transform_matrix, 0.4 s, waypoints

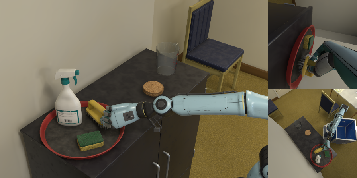R 489 557 68, 74 50 -46, -55 83 2, 9, tips 17 37 148, 18 74 149, 8 53 75, -12 51 66, -26 50 60. Camera -575 611 986, 80 -12 -59, -13 -99 2
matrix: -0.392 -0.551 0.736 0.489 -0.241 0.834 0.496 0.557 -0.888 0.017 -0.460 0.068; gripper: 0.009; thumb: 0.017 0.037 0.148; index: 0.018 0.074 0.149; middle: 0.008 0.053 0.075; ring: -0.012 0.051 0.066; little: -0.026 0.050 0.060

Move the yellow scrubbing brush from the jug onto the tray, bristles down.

matrix: -0.388 -0.550 0.739 0.486 -0.240 0.835 0.496 0.554 -0.890 0.015 -0.455 0.059; gripper: 0.000; thumb: 0.019 0.060 0.140; index: 0.022 0.050 0.140; middle: 0.008 0.053 0.074; ring: -0.013 0.051 0.066; little: -0.026 0.049 0.061
